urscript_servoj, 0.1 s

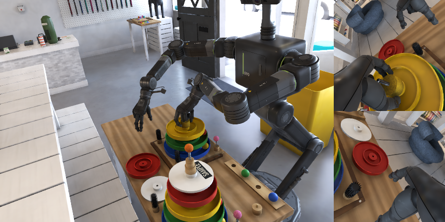R joints 88 54 -105 85 94 -34 -8, 560 -273 132, 0 0 -100, 81 59 0, 96, tips 15 -11 123, 24 105 125, 6 105 126, -10 40 66, -21 39 60. L joints 79 0 -93 102 39 -97 100, 400 -113 170, 0 0 -100, -100 1 0, 49, tips 15 -15 124, 24 -79 126, 6 -78 125, -10 -40 66, -22 -39 60. Torso joints 290. Base. Camera 890 879 845, -33 -81 -48, -90 42 -10
servoj([1.5329, 0.9431, -1.8351, 1.4844, 1.6351, -0.5966, -0.1396]) # right
rq_move(0) # right
set_thumb([0.015, -0.011, 0.123]) # right
set_index([0.024, 0.105, 0.125]) # right
set_middle([0.006, 0.105, 0.126]) # right
set_ring([-0.010, 0.040, 0.066]) # right
set_little([-0.021, 0.039, 0.060]) # right
servoj([1.3725, 0.0039, -1.6236, 1.7873, 0.6864, -1.6970, 1.7366]) # left
rq_move(126) # left
set_thumb([0.015, -0.015, 0.124]) # left
set_index([0.024, -0.079, 0.126]) # left
set_middle([0.006, -0.078, 0.125]) # left
set_ring([-0.010, -0.040, 0.066]) # left
set_little([-0.022, -0.039, 0.060]) # left
set_torso([0.290])
set_base([0.000, 0.000, 0.0000])

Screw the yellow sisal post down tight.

servoj([1.5325, 0.9434, -1.8348, 1.4840, 1.6362, -0.5963, -0.1408]) # right
set_index([0.024, 0.104, 0.124]) # right
set_ring([-0.010, 0.040, 0.065]) # right
set_little([-0.021, 0.039, 0.059]) # right
servoj([1.3718, 0.0038, -1.6240, 1.7855, 0.6870, -1.6940, 1.7349]) # left
rq_move(136) # left
set_thumb([0.015, -0.018, 0.124]) # left
set_index([0.024, -0.076, 0.126]) # left
set_middle([0.006, -0.076, 0.125]) # left
set_ring([-0.010, -0.041, 0.066]) # left
set_little([-0.021, -0.039, 0.060]) # left
set_base([0.000, 0.000, -0.0001])
